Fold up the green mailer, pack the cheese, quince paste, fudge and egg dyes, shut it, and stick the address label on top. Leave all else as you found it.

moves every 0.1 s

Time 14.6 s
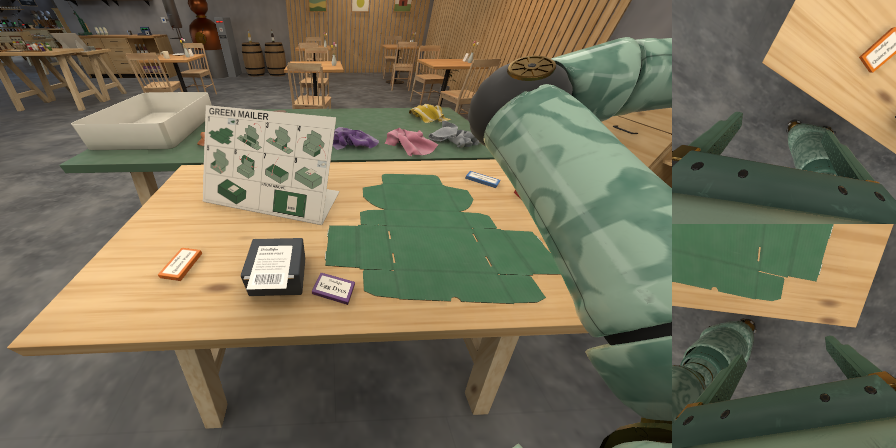C540 R619558313499600500592501539110e550518324 L371568289500600500593500538110e369529219 E478540

hold
E510506
E534520
L500499499 E563536
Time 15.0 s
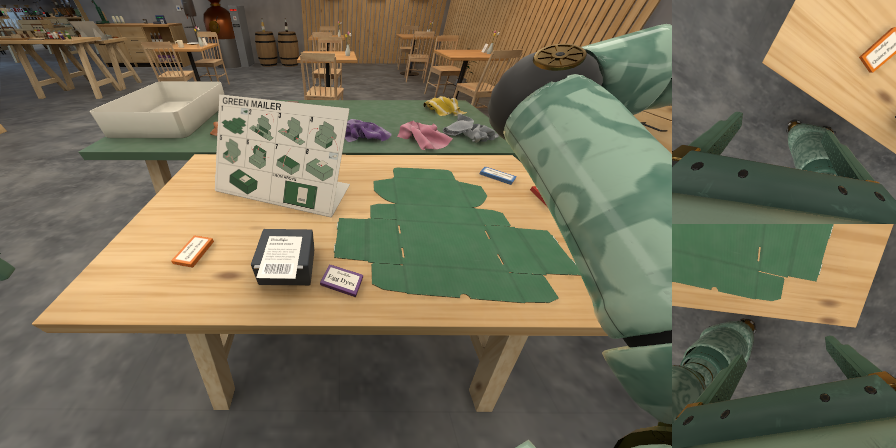C543 R625557304499600500595501531110e557517320 L376567300500600500595500530110e369528229 E482543

E580546
R500499499 E575543
E550529
hold
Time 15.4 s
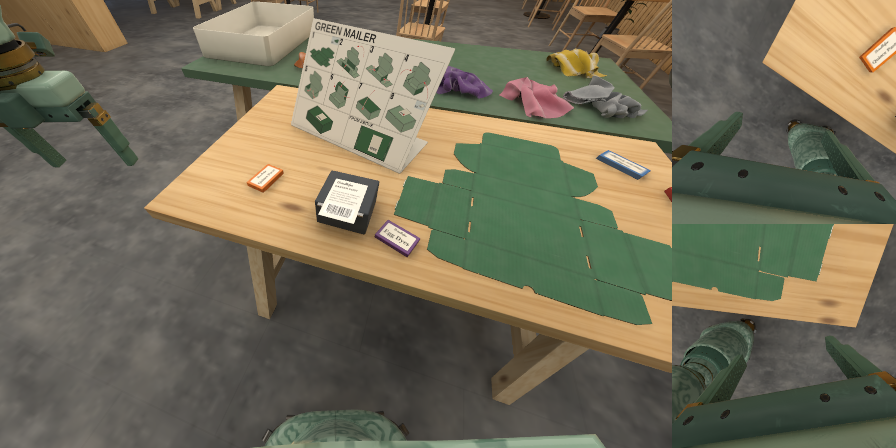C552 R641554267499600500600501503110e581514302 L401563335500600500600500502110e374525269 E499553

hold
hold
hold
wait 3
R500495499e501497498 L500494499e501494499
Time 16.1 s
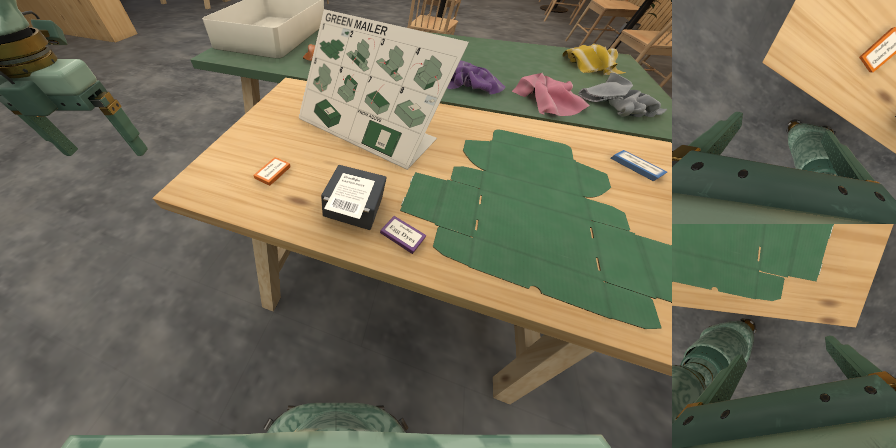C553 R642554264499600500600501501110e582514301 L403563337500600500600500500110e375525272 E500553

R500486498501500500500e500490496 L500485499501500500500e502485497
R500479497e499484494 L500477498e503477496
R500475498e498481493 L500473498e504475497
R501477500e498482494 L501476499e505477498
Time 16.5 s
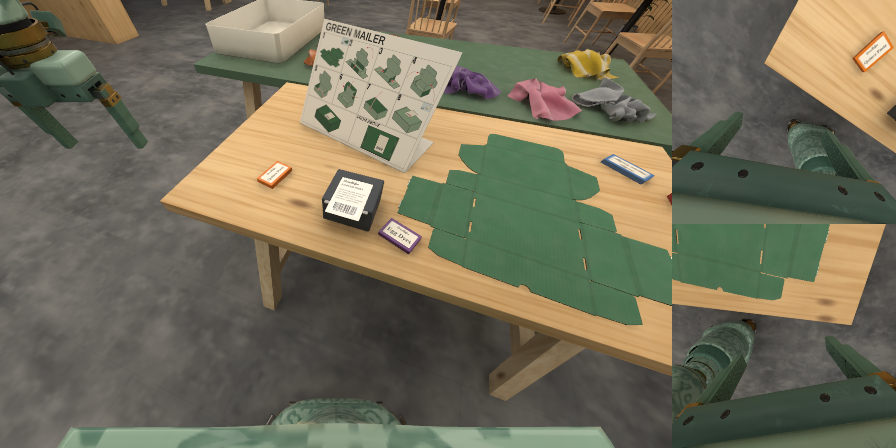C553 R642553267499600501600501501110e581513301 L403561340500600501600500500110e376522274 E500553

R501480500e498484494 L500481500e504479498
R500480500e497484495 L500481500e505478498
R500481500e497485495 L500482500e505478499
R500488501e498491497 L500489500e504484499
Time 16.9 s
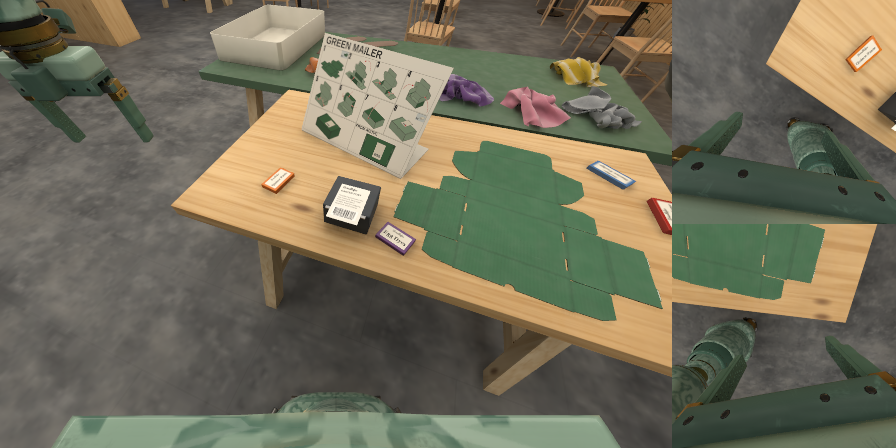C553 R642553272500600501600500501110e580517304 L403562345500600500600500500110e378523278 E500553

R500496501499500500500 L500498501499500500500
R500500501
hold
hold
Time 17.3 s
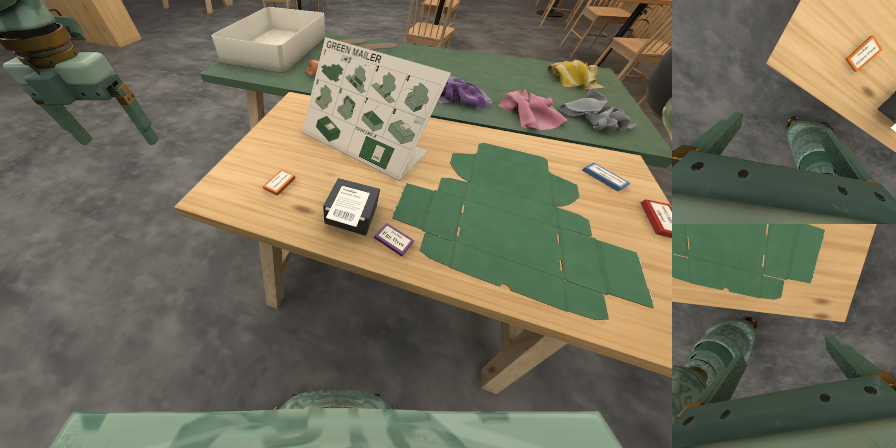C553 R642555273499600499600501501110e580519304 L403564346500600499600500500110e379523279 E500553

hold
hold
R501499499
R502498496498500499500
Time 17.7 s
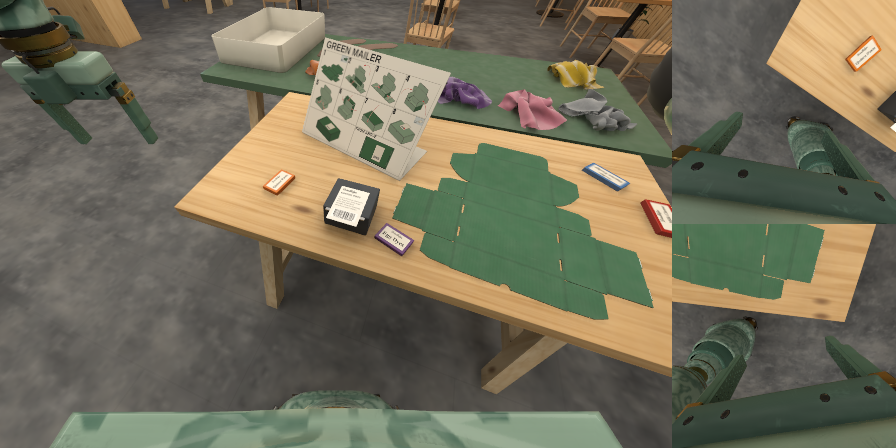C553 R642555273499600500600501501110e580519304 L403564346500600499600500500110e379523279 E500553

R504496493496500497500
R506494491494501496500
R508492489492501495500
R509490487490501494500e504517502
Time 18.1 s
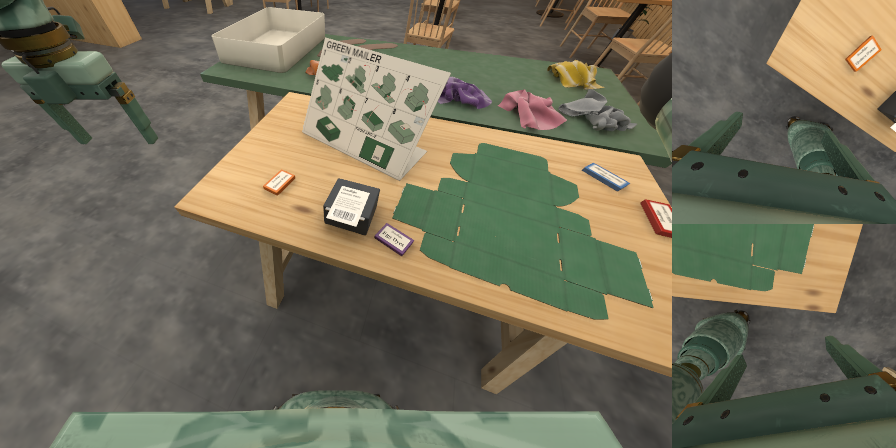C553 R645552270505599491600495500110e581522305 L403564346500600499600500500110e379523279 E500553

R511487485487501492500e505523502
R512484485485501491500e506523501
R511480485483501490500e506525500
R510476485481500489500e507528499
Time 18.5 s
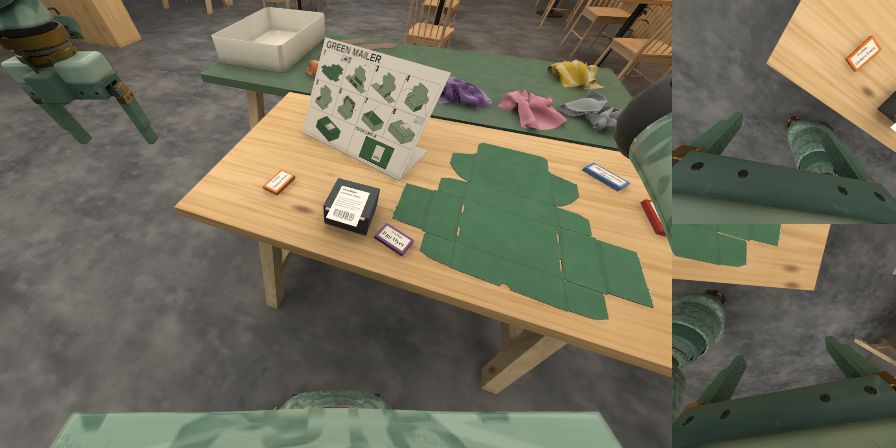C553 R650545263518593469598481501110e584532305 L403564346500600499600500500110e379523279 E500553

R510471487478500488500e508530497
R509467491476500487500e508532496
R506465496474500486500e510535493
R503461502471500485500e509538491
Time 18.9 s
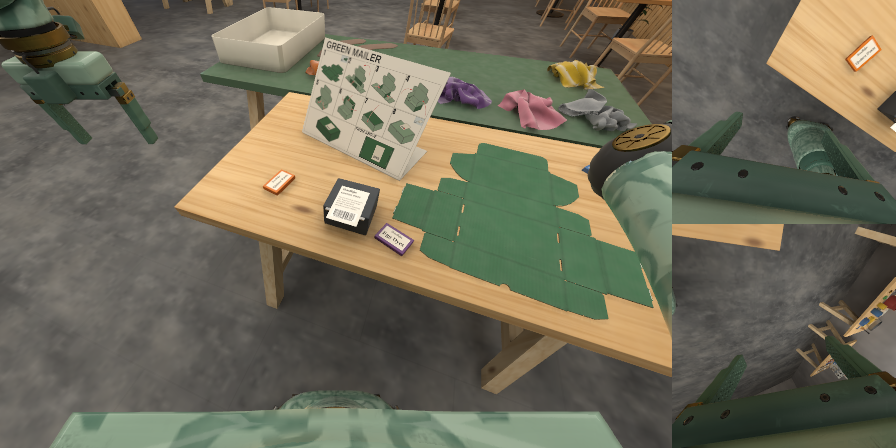C553 R653531259535571438593464511110e587546304 L403564346500600499600500500110e379523279 E500553

R499460511470499485500e509538488
R494459520467498484500e510541485
R490462531464497483500e510542481
R485467542462497482500e510542477
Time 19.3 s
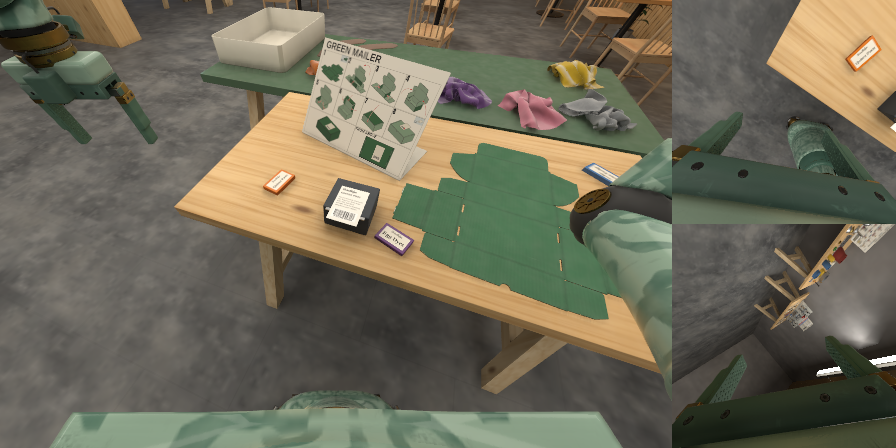C553 R652515266548530417583454531110e591563297 L403564346500600499600500500110e379523279 E500553

R479476551461497482500e511541473
R473489562458496482500e512541468
R469505570457495483500e512539464
R463523576454495482500e512537460
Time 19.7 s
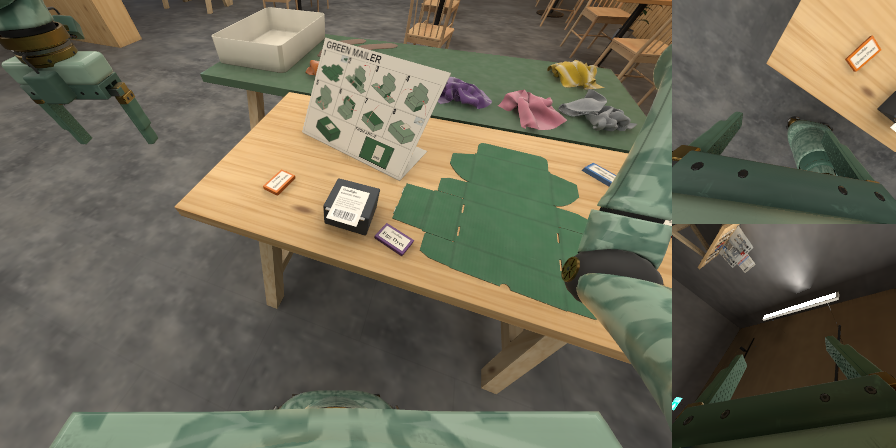C553 R640509295552457426566466567110e596581284 L403564346500600499600500500110e379523279 E500553

R457541576452495480500e512533456
R445559576449494476500e513528452
R425569573447493469500e515521454
R402563566450493461500e517509464
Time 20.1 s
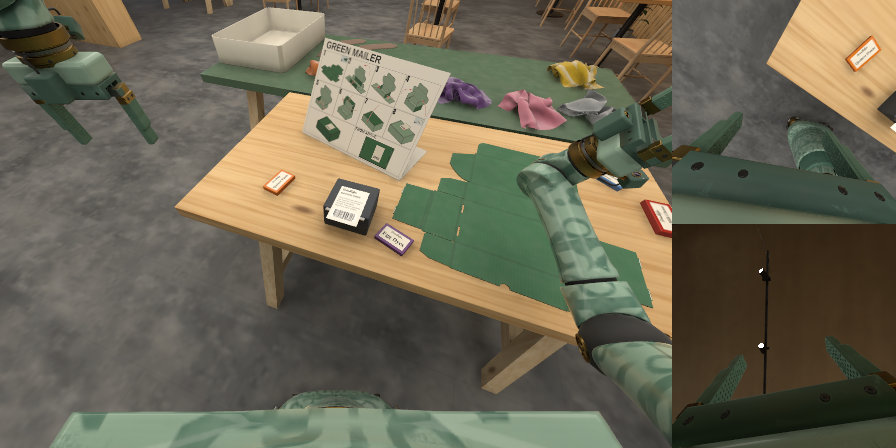C553 R619529325534409477555499584110e601593264 L403564346500600499600500500110e379523279 E500553

R387548555459494455500e517498480
R388533539471496454500e516490495
R395527528480498454500e515486503
R406527519485500455500e515484507
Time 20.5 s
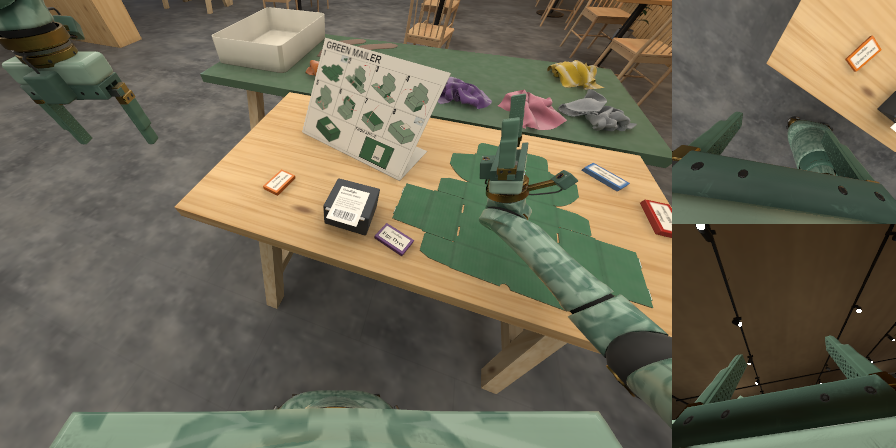C553 R566550348463413533554508584110e607591261 L403564346500600499600500500110e379523279 E500553

R420531513489503456500e515482507
R432537510493506456500
R446542508495507458500
R460543507496509461500
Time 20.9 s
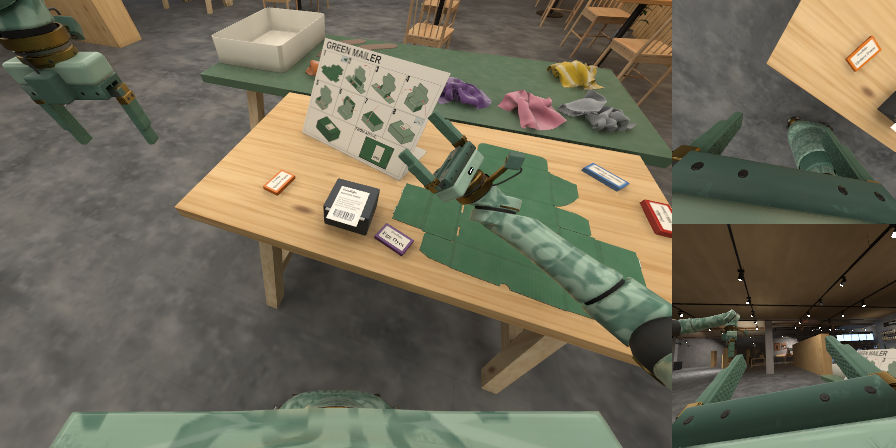C553 R538563353426449545558486580110e612584264 L403564346500600499600500500110e379523279 E500553

R472539508497511464500
R482532509496511470500
R489524510492511477500
R491517510486512485500
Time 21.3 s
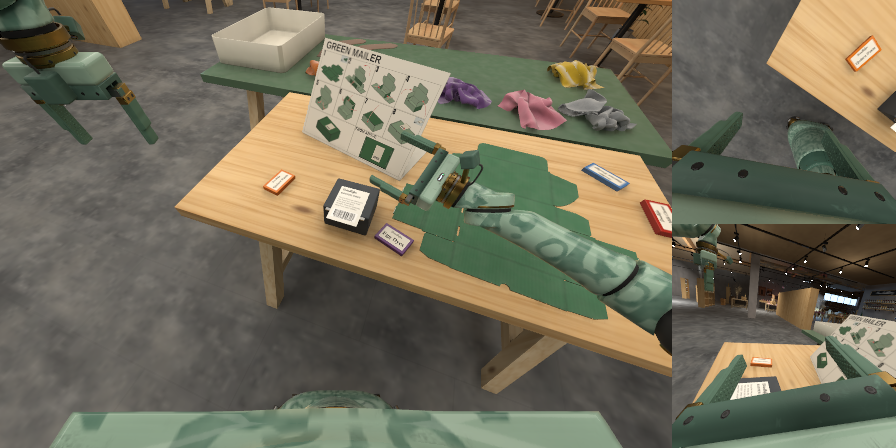C553 R526581358421495561558462572110e615577268 L403564346500600499600500500110e379523279 E500553

R491513509480512493500
R490512505474511499500
R489513499469511503500
R490515492467512503500
